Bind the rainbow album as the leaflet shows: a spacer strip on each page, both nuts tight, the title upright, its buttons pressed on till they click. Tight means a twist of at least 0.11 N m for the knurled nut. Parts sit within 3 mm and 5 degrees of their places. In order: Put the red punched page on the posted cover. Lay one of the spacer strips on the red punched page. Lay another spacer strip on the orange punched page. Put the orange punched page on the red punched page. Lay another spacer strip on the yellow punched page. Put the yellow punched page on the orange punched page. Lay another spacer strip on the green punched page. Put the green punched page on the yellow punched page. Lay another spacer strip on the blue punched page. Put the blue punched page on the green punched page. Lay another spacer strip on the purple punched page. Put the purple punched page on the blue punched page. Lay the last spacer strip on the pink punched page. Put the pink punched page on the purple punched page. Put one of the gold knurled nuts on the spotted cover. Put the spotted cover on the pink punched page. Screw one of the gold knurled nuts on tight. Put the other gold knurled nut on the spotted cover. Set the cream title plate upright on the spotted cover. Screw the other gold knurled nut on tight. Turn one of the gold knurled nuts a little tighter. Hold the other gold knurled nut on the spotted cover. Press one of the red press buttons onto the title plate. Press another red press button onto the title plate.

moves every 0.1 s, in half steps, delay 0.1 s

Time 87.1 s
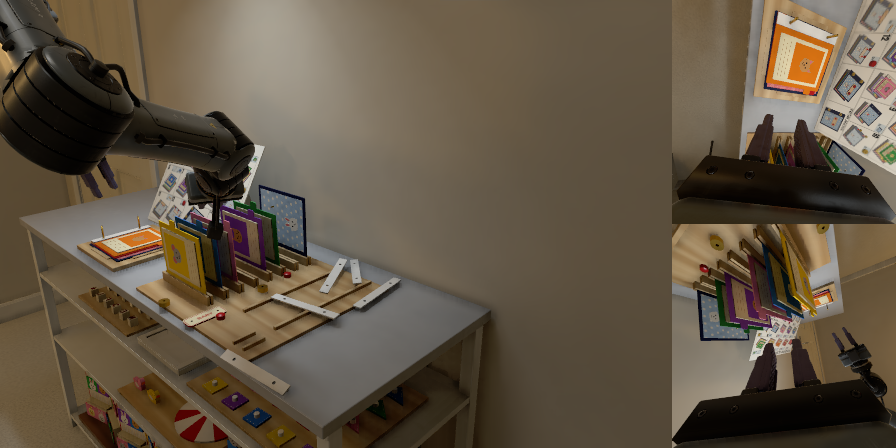C520 R441579498471549583406501467024e444517372 L368590555522595521565470569031e322492596

B500429500
B500429499
B500429499
B500429500
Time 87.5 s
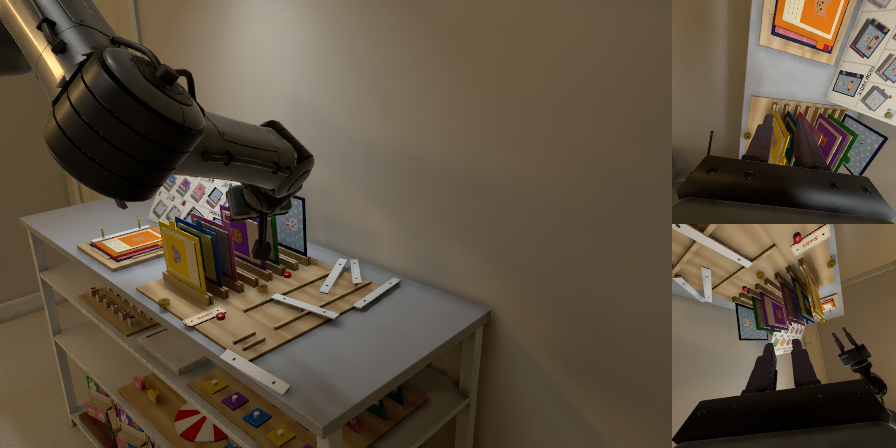C520 R464579475471549583406501467024e467517349 L391590532522595521565470569031e346492573

B500430500
B500432500
B500434500
B500436499
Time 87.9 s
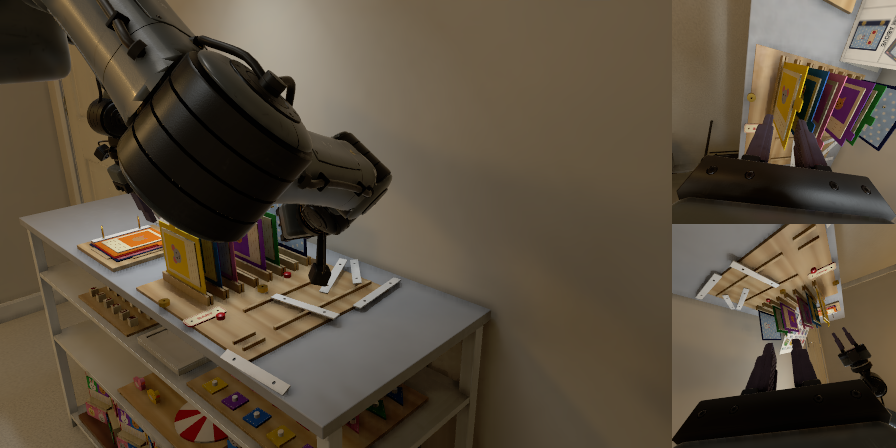C520 R486579453471549583406501467024e489517328 L414590511522595521565470569031e368492552

B500438499
B500442500
B500446500
B500450500
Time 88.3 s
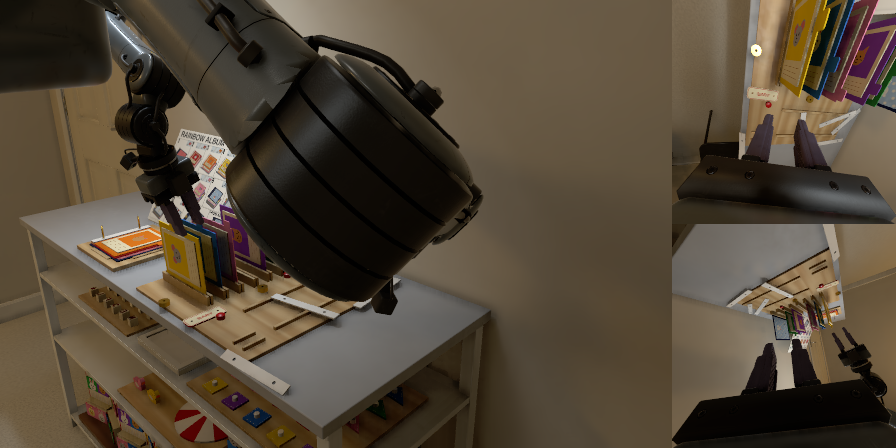C520 R506579434471549583406501467024e508517309 L433590491522595521566470569031e387492533

B500454500
B500459500
B500465499
B500470499
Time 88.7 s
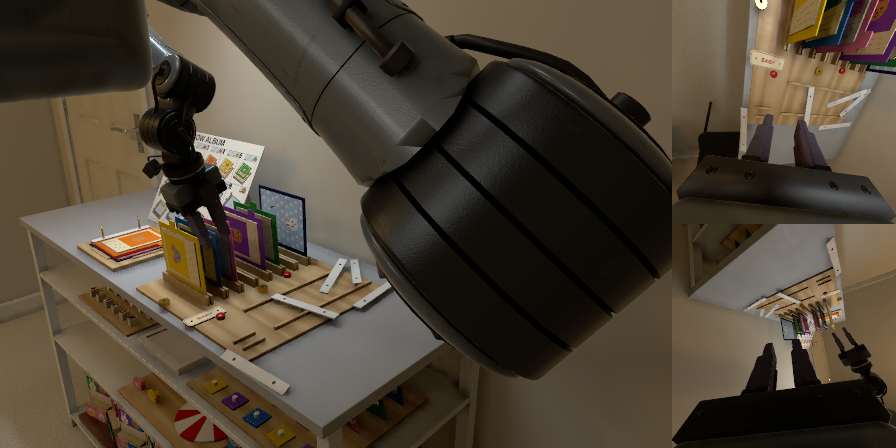C520 R520579420472549583406501467024e521517296 L448590478522595521566470569031e400492520

B500476500
B500481500
B500487500
B500494500
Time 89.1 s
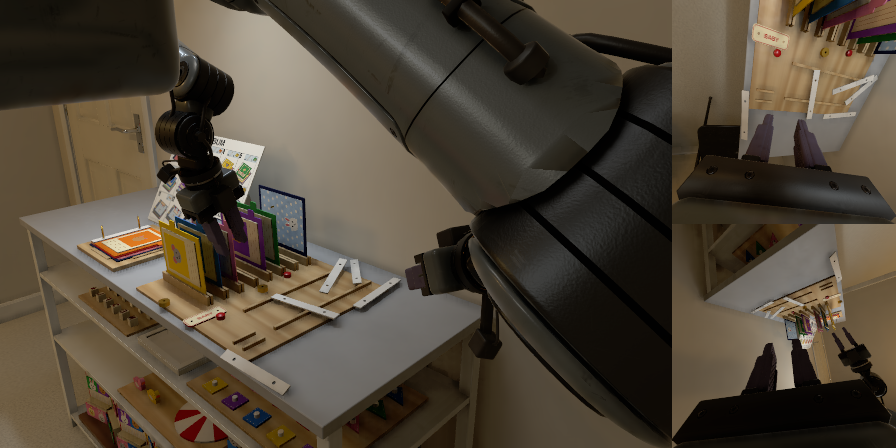C520 R527579413472549583406501467024e527517290 L455590471522595521566470569031e407492514

hold
hold
hold
hold
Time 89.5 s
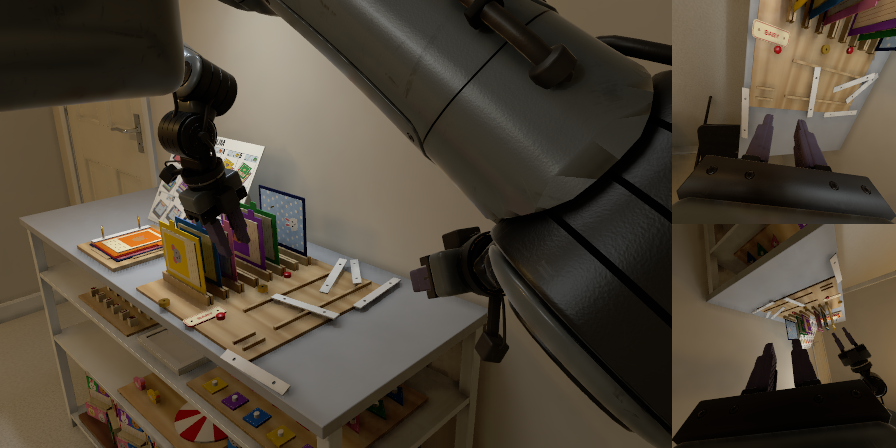C520 R527579413472549583406501467024e527517289 L455590470522595521566470569031e407492514

hold
hold
L501514486
L503530470502500498500
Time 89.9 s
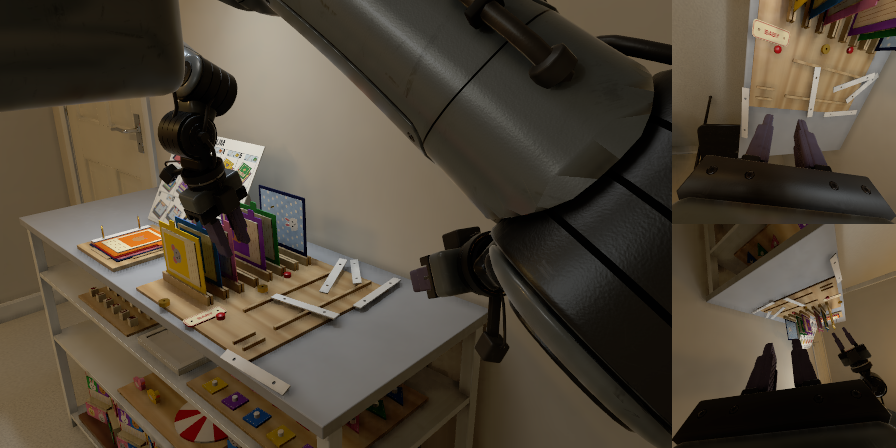C520 R528579413472549583406501467024e527517289 L455591469522595521566470569031e408493513

L504542457504500498500
L504550451504498498500
L506554449506498496500
L504556448e550560456
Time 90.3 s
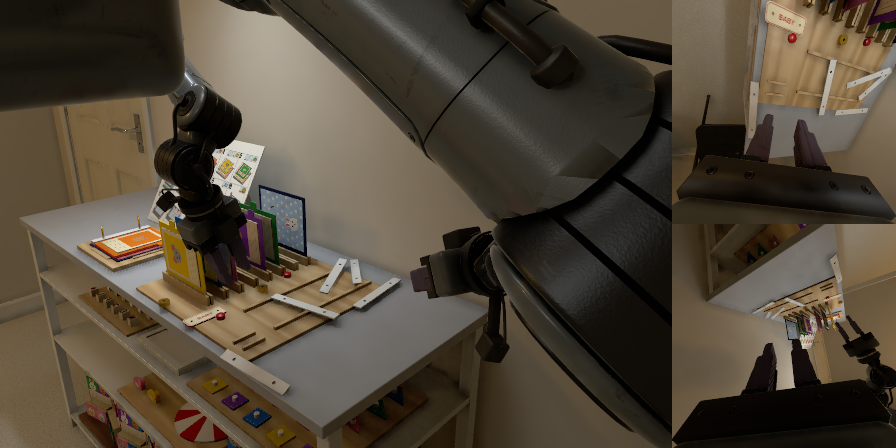C520 R528579413472549583406501467024e527517289 L456602459524594524564466569031e419506506

L501556446504500498500e546560452
L504556448506498497500e538562447
L506558451504498498500e528554449
L507560461504500498500e524542458
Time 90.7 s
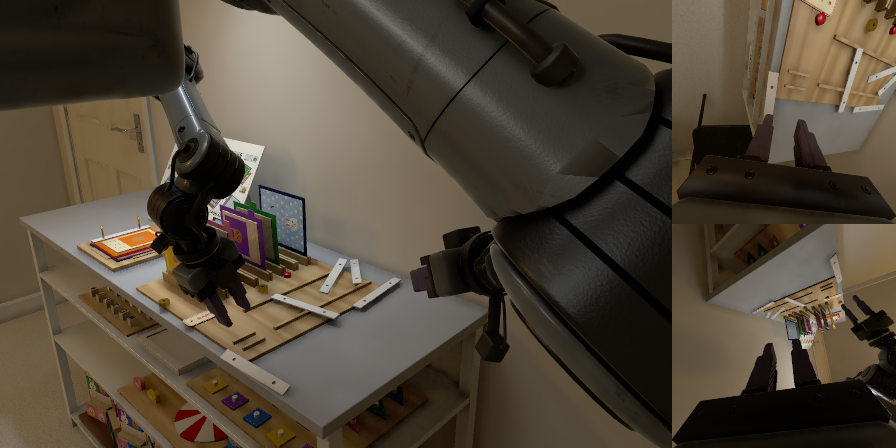C520 R528579413472549583406501467024e527517289 L457615447525593527563463568031e427519495

L508554477504500498500e524524470
L511548489
L512544501
L513540509e512498497
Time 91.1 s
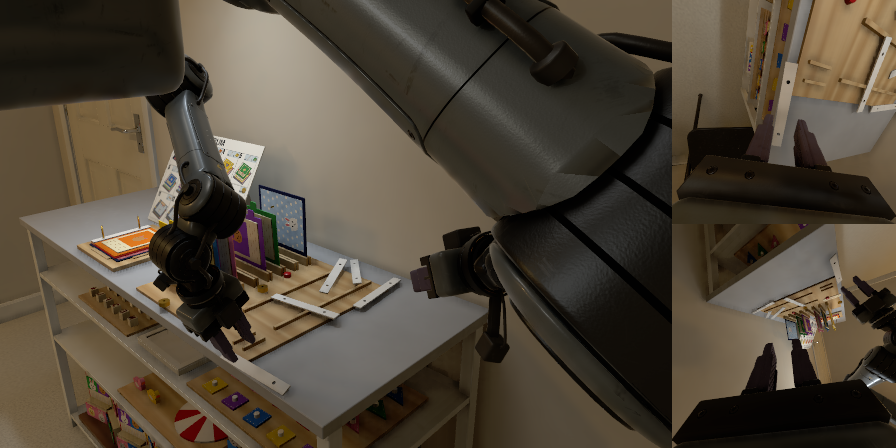C520 R528579413472549583406501467024e527517289 L459625444526592529562461568031e431522490

L513534511e498502500
L509530509e490506503
L504520506e488506503
L502512504e490504503
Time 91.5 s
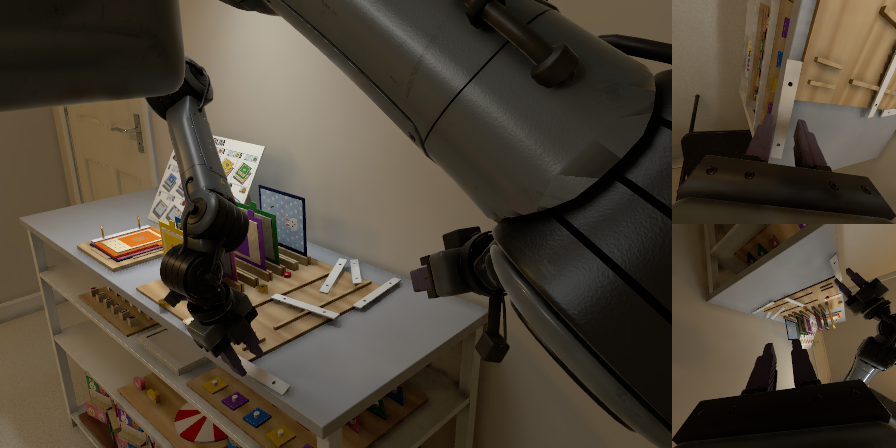C520 R528579413472549583406501467024e527517289 L462633446526592529562461568031e431524490

L502504502500500498500e494500503
hold
hold
hold
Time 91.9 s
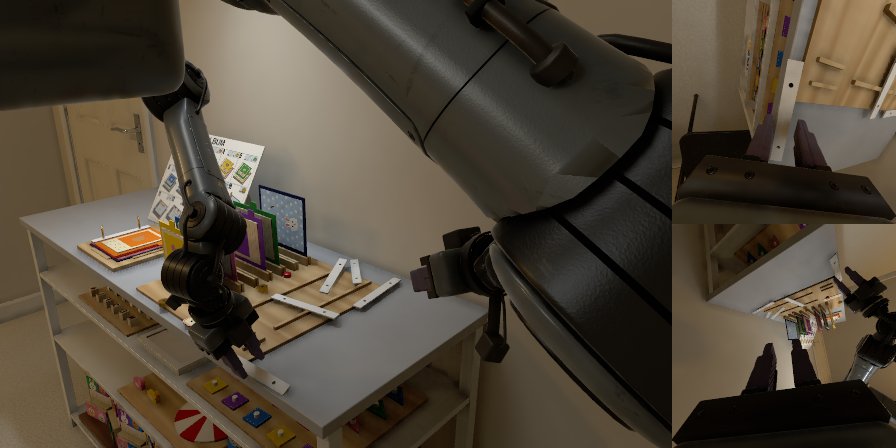C520 R528579413472549583406501467024e527517289 L462633447527592529562460568031e430524490

hold
L500504502
L501508506500500500503
L501510506
L501510506e496502502
L500510504e490506503
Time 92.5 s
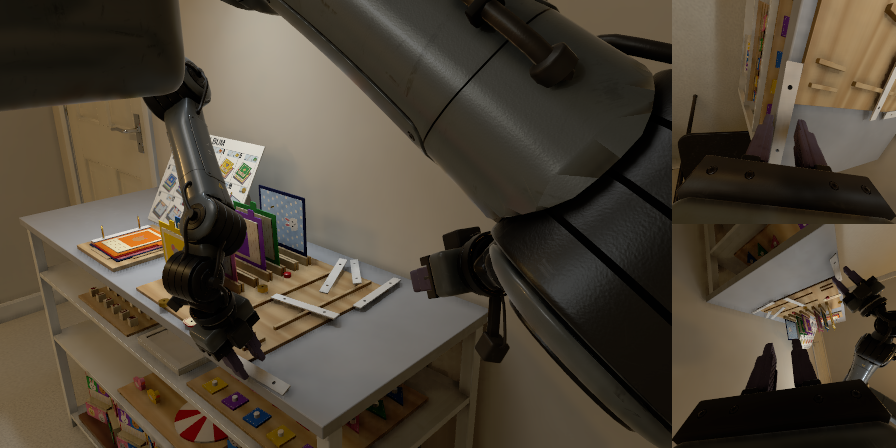C520 R528579413472549583406501467024e527517289 L462635448527592529562460568031e430524490

L500508504500500500503e488506503
L502506504500500500495e492504501
L502508504
L502506502
